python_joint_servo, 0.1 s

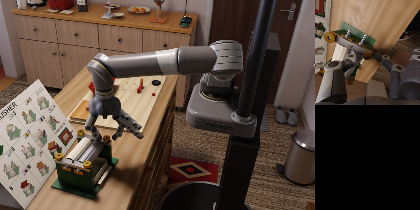R joints -100 58 -83 106 34 90 130, 428 364 146, 0 1 -100, -92 -38 0, 36, tips 0 -31 175, 30 122 159, 0 29 178, -30 124 157. Torso joints 798. Base. Camera 37 1229 877, 19 -82 -53, -97 -25 4
arm.servo_j([-1.740, 1.007, -1.448, 1.853, 0.587, 1.577, 2.274])
arm.gripper.move(0.036)
arm.move_thumb(0.000, -0.031, 0.175)
arm.move_index(0.030, 0.122, 0.159)
arm.move_middle(0.000, 0.029, 0.178)
arm.move_ring(-0.030, 0.124, 0.157)
torso.move(0.798)
base.move(0.000, 0.000, 0.000)

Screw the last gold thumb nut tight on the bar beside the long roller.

arm.servo_j([-1.733, 0.970, -1.420, 1.853, 0.567, 1.541, 2.166])
arm.gripper.move(0.037)
arm.move_index(0.030, 0.125, 0.157)
arm.move_middle(0.000, 0.030, 0.178)
